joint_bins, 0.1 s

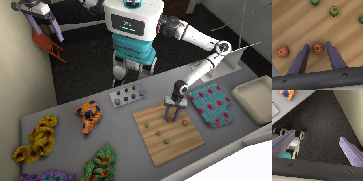R joints -12 131 32 96 -48 98 -155, 385 -356 424, 0 0 -100, 0 -100 0, 128. L joints 70 82 -98 115 -128 51 59, 441 420 37, 40 7 -91, 19 -98 0, 48. Torso joints 382. Base. Camera 858 283 954, -50 -14 -85, -34 94 5

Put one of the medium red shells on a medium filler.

128 128 128 128 128 128 128 255 127 128 128 128 126 127 129 86 128 128 128 128
